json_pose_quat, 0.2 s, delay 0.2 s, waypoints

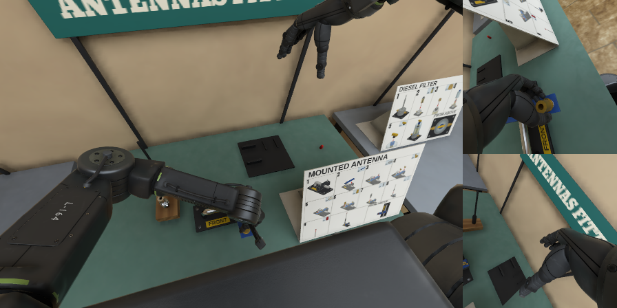R 440 -242 519, 0 1 -100, 91 42 0, 81, tips 13 -10 103, 18 89 104, 3 90 105, -11 90 102, -24 88 86. L 240 -98 118, -15 39 -91, -33 84 42, 29, tips 13 -19 105, 20 -60 106, 5 -60 106, -9 -33 56, -18 -33 50. Base. Head -14 55. Camera 123 -19 710, 56 -14 -82, -24 -97 0
{"right": {"position": [0.440, -0.242, 0.519], "rotation": [0.003, -0.537, -0.844, -0.002], "gripper": 0.081, "thumb": [0.013, -0.010, 0.103], "index": [0.018, 0.089, 0.104], "middle": [0.003, 0.090, 0.105], "ring": [-0.011, 0.090, 0.102], "little": [-0.024, 0.088, 0.086]}, "left": {"position": [0.240, -0.098, 0.118], "rotation": [0.039, 0.182, -0.959, -0.212], "gripper": 0.029, "thumb": [0.013, -0.019, 0.105], "index": [0.020, -0.060, 0.106], "middle": [0.005, -0.060, 0.106], "ring": [-0.009, -0.033, 0.056], "little": [-0.018, -0.033, 0.050]}, "base": [0.000, 0.000, 0.000], "head": [-0.243, 0.958]}

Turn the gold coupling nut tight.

{"right": {"rotation": [-0.001, -0.540, -0.842, 0.001]}, "left": {"position": [0.242, -0.096, 0.118], "rotation": [0.144, 0.648, -0.731, -0.160], "little": [-0.018, -0.033, 0.049]}}
